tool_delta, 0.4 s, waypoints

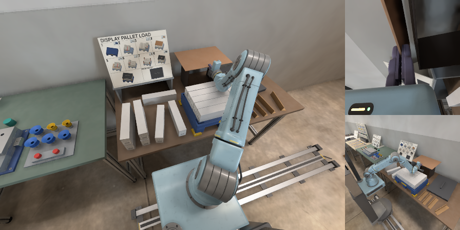R 260 527 818, -29 1 96, 0 100 -1, 2. Base. Camera 771, 0 80 60, 100 0 0

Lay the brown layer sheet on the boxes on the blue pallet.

R491499354500500500498 B500500500
